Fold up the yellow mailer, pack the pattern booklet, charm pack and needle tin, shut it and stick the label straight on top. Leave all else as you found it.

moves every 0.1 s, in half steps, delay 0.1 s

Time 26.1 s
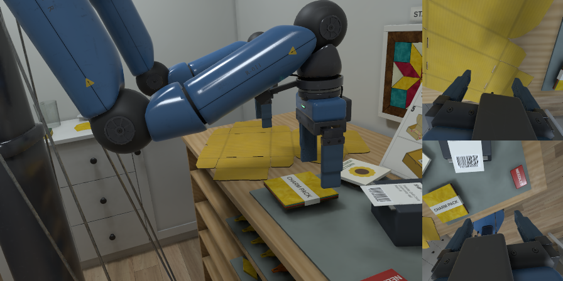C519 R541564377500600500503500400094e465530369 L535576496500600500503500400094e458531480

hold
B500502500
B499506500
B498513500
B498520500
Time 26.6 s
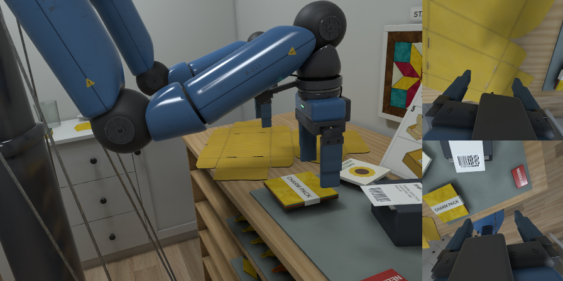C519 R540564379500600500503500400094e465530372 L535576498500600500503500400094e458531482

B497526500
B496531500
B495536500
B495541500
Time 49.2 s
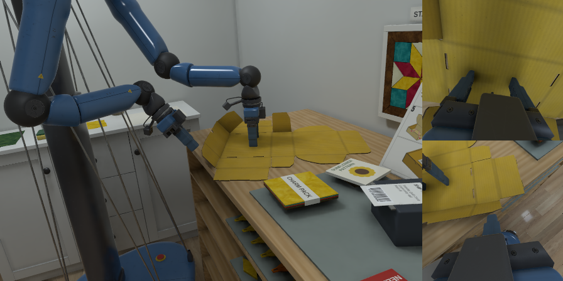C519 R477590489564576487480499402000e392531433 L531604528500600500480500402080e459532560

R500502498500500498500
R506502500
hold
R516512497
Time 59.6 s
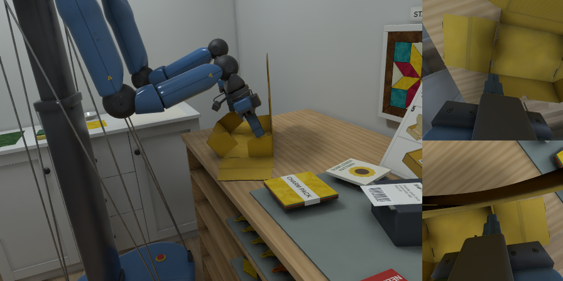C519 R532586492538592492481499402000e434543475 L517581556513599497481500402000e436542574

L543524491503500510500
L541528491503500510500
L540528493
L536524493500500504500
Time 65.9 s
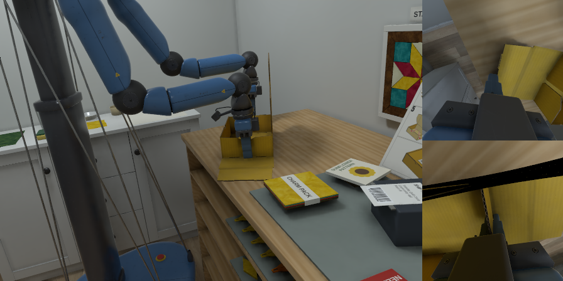C519 R521604495505600499484500401007e441542476 L537596592498599487483487402000e461533586

L497496462463502509500
L495498454464502507500
L494498446468500506500
L497496452
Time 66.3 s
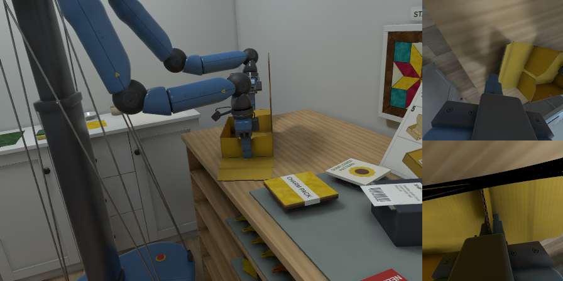C519 R521604495505600499484500401007e441542476 L536592584493591458484458411000e464531590

L497502462
L498520474502500500500
L499536484510500499500
L501544492522500496500
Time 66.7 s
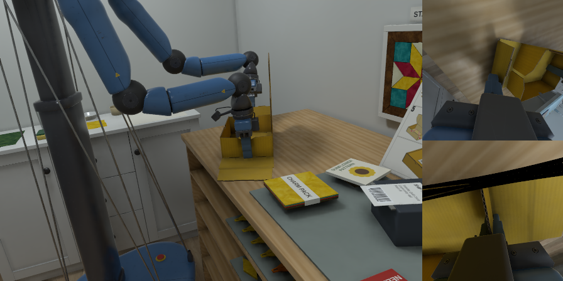C519 R521604495505600499483500401007e441542476 L535594578493590456485456412000e462532587

L502546498532500496500
L502544500536500495500
L502538498534500496500
L503522490522500496500
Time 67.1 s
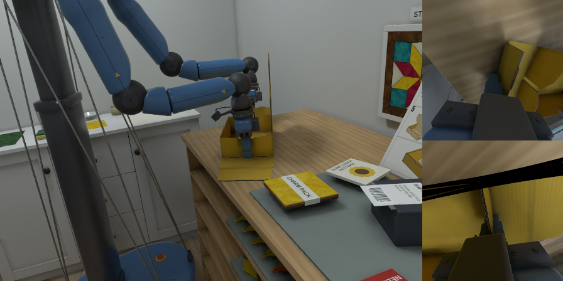C519 R521604495505600499483500401007e441542476 L535603578496598478484478404000e459534582

L501508480506500498500
L500496476488502501500
L498486478474502502516
L498478474468500500500
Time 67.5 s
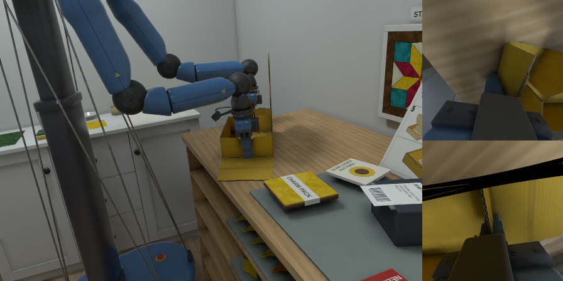C519 R521604495505600499484499401007e441542476 L535603576497598479483478404000e458534582

L498476472468500498500
L498478470472502494500
L500484474477504492500
L500494478485504493500
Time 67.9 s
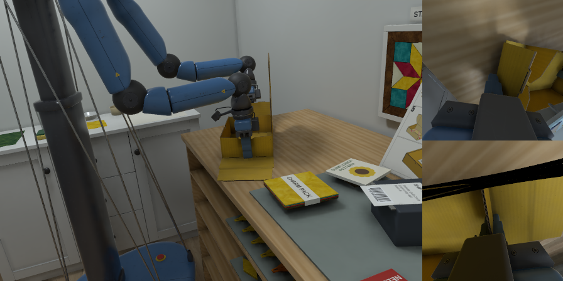C519 R521604495505600499484499401007e441542476 L535596574500591460482460410000e456535585

hold
hold
hold
hold
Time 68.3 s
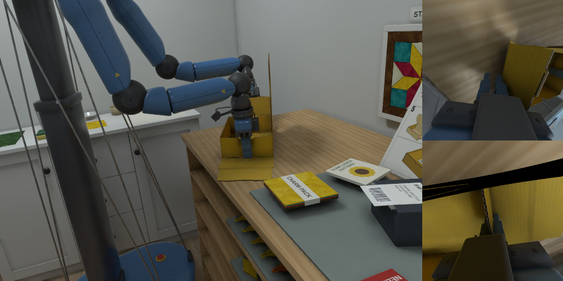C519 R521604495505600499484500401007e441542476 L535595573502590456480457412015e456536585

hold
L501500484494502494534
L502492476491502487540
L502488474493502480540
L504484472494502474540
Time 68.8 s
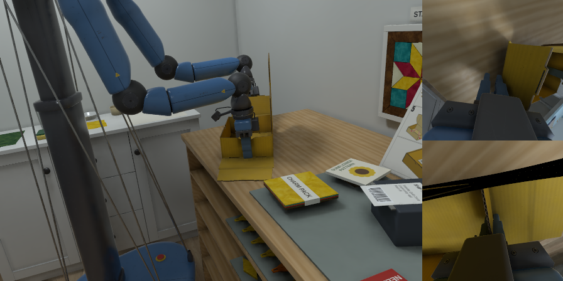C519 R521604495505600499484500401007e441542476 L534593570506587452478454414015e452537584

L504474468494502470540
L501464462494500466540
L501466454494500466540
L498472448494500470536
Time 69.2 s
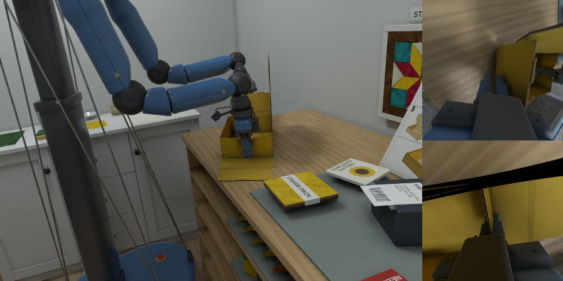C519 R521604495505600499484500401007e441542476 L534587565519584449470455416016e445540583

L496486446497500480500
L496500446497500488500
L497504452503498490491
L495504462511494491486
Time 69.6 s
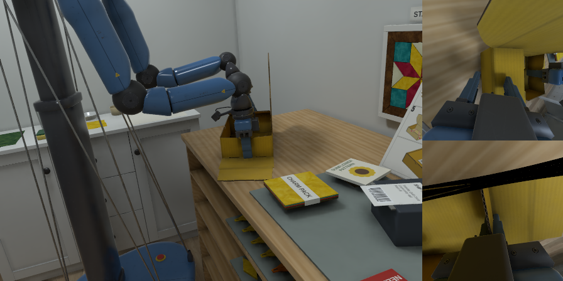C519 R521604495505600499484500401007e441542476 L533583554532579447464459417055e435543580

L496510478520488493500
L498516494528484492494
L498520498530482492500
L496524498530482492496
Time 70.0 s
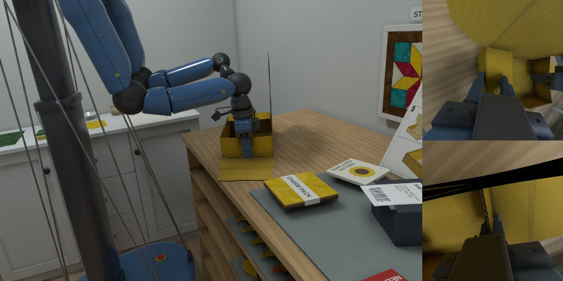C519 R521604495505600499484500401007e441542476 L532584550544583466470477407036e427544577

L498530500528482492500
L498538504524484494500
L500542506516490497500
L503548508508496501495
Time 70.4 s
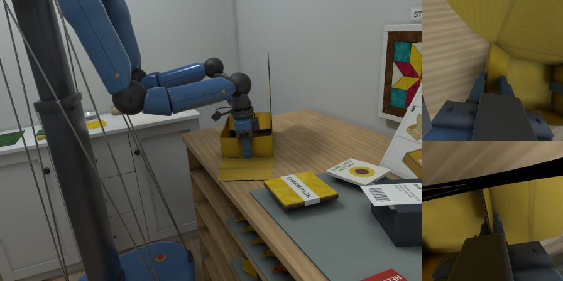C519 R521604495505600499484500401007e442542476 L531589550553584488482498402033e423544577

L502550506
L504548502
L506532506
L509516511502498502471
